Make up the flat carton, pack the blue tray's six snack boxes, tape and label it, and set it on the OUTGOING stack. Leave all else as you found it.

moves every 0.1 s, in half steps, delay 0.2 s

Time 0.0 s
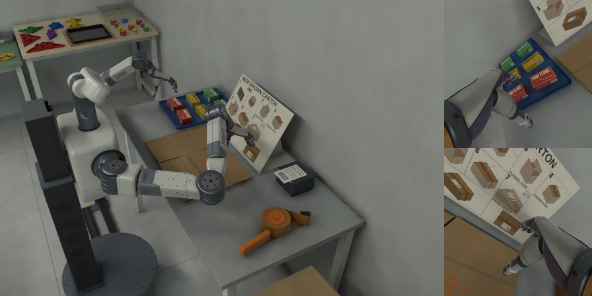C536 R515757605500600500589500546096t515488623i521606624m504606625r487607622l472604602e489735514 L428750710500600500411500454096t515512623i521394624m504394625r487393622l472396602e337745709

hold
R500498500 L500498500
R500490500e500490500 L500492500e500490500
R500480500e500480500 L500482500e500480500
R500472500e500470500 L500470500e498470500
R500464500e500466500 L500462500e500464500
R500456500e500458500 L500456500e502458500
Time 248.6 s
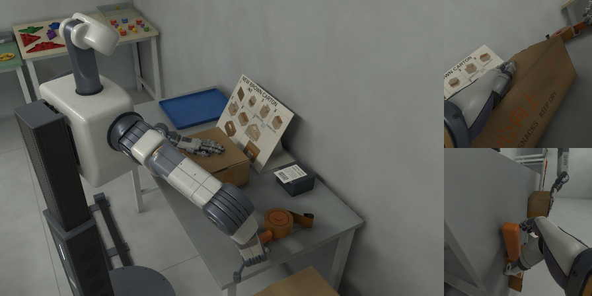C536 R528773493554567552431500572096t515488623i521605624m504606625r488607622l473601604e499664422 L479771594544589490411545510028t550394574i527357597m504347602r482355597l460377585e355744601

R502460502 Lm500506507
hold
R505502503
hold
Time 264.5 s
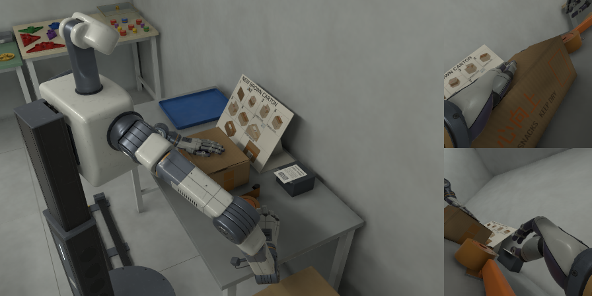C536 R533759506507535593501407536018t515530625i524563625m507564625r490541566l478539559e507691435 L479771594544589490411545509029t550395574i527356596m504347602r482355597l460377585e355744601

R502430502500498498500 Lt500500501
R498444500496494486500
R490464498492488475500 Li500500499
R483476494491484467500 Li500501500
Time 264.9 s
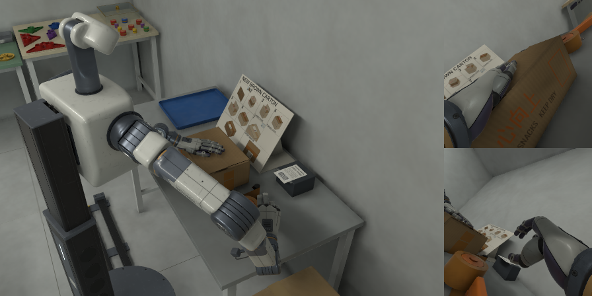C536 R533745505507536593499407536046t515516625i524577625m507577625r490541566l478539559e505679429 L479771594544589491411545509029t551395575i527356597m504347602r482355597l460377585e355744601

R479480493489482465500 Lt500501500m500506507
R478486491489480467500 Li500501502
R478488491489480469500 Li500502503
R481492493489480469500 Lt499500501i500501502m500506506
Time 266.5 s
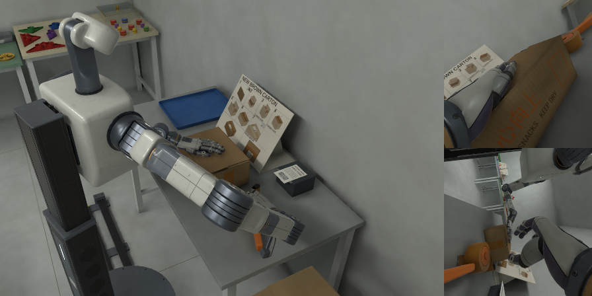C536 R521742500495558581412460524046t515516625i524577625m507577625r490541566l478539559e501667423 L479771594544589491411545509028t550395574i527357597m505347602r483355598l460378585e355744601

R515530506494474473500 Lt503502501m500506506l500504504
R519538507494474473500 Lt500501501
R525544508494474471500 Lt501502501l500503503
R532560511496474470500 Lt503502501r501511511
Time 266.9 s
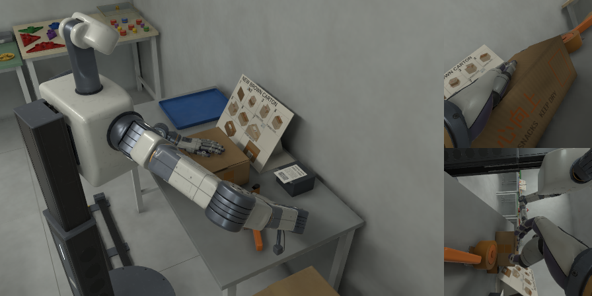C536 R523748501493563577402479508046t515516625i524577625m507577625r490541566l478539559e504670426 L479771594544589491411545509028t551395574i527357597m505347602r483355598l460378585e355744601

R538568513498476472500 Lt502501501m500506507
R528548510500486484500e523524531
Re510504513 Lt500500501m499506507l500503504
R502502502500500498500
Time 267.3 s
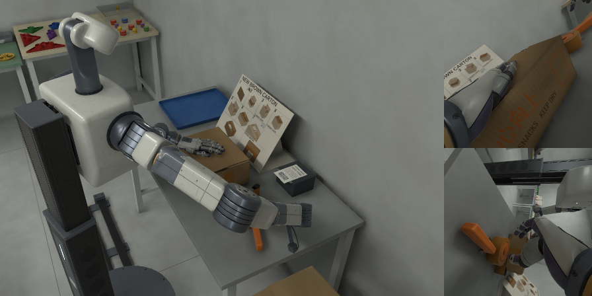C536 R529760502492566574400499491046t515516625i524577625m507577625r490541566l478539559e509677432 L479771594544589491411545509028t552395574i527357597m505347602r483355597l460378585e355744601

Lt501501501
R502500502 Lt502502501m500506506
R502520502498502500500 Lt503502501
R502552498498504500500 Lt502501501
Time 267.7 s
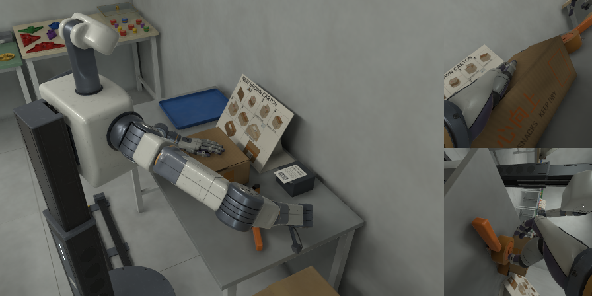C536 R530760502493566574401500490046t515516625i524577625m507577625r490541566l478539559e509677432 L479771594544589491411545509028t552395574i527357597m504347602r482355597l460377585e355744601

R501574496500506502500 Lt502501501
R503574495500506500500 Li499501502
R502564498500504500500
R502554500 Lt501501501r500512511
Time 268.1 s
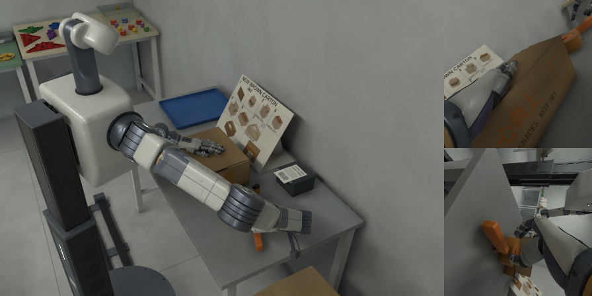C536 R530772502495566575400500493046t515516625i524577625m507577625r490541566l478539559e510683436 L479771594544589491411545509029t553395574i527356597m505347602r483355597l460377585e355744601

R502540502 Lt500501500i499500500m499506506
R502520502 Li500501501
Lt499500500r501511511
Lt500500501i501500500l500503503
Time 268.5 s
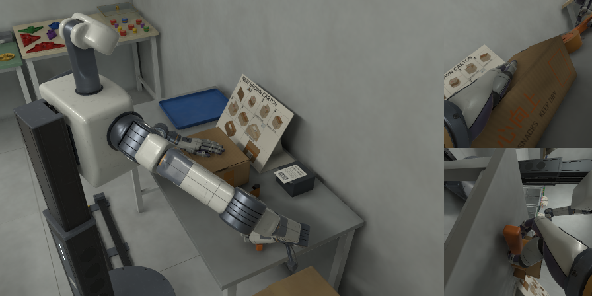C536 R530780501495566575400500494046t515516625i524577625m507577625r490541566l478539559e511688440 L479771594544589491411545510029t552395574i526356596m504347602r482355597l460377585e355744601

Rt500507500i500495500m500496500 Lt501500501i500500501
Lt498499500
Rt500506500i500495500m500496500 Lt497499500i500501501
Rt500505500i500495500m500496500 Lt498500500i500502502
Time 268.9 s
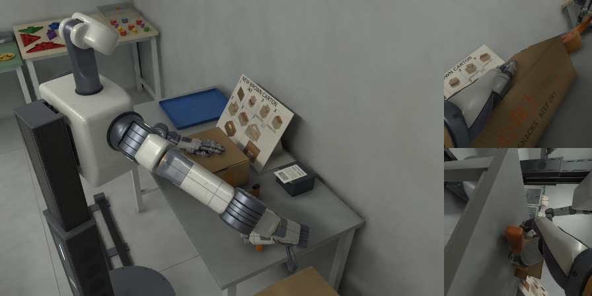C536 R530780501496566575400500494038t515521625i524573625m507574625r490541566l478539559e511688439 L479771594544589491411545510029t552395574i527356596m504347601r482355597l460377585e355744601

Rt500505500i500495500m500496500 Lt498500500m500506507
Rt500505500i500495500m500496500 Li500501501r501512511
Rt500505500i500495500m500496500 Li500502502
Rt500505500i500495500m500496500 Li500502501
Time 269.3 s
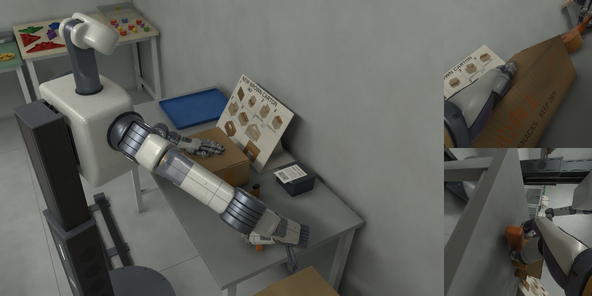C536 R530780501496566575400500494026t515527625i524567625m507569625r490541566l478539559e511688439 L479771594544589491411545510028t549394574i526357597m504347602r482355597l460377585e355744601

Rt500500499i500495500m500496500 Li501501500
Ri500495500m500496500 Li501500499
Ri500500499m500496501 Li501500499
Rm500496500 Li500500498m500506506
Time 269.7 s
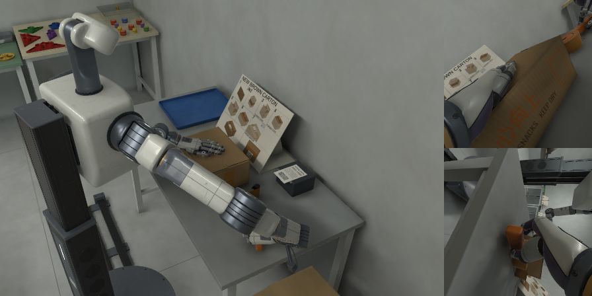C536 R530780501496566575400500494021t515527624i524562626m507564625r490541566l478539559e511688439 L479771594544589491411545510028t549394574i527357597m504347602r482355598l460377585e355744601

Rt500499500i500501500m500495500 Li500500498
Rt501504500i499498500m500497499 Li501499497
Rt502518495i499491498m499492496r500500498l501501498 Li501498496
Rt503530489i498486495m499487493r500500497 Li501498496
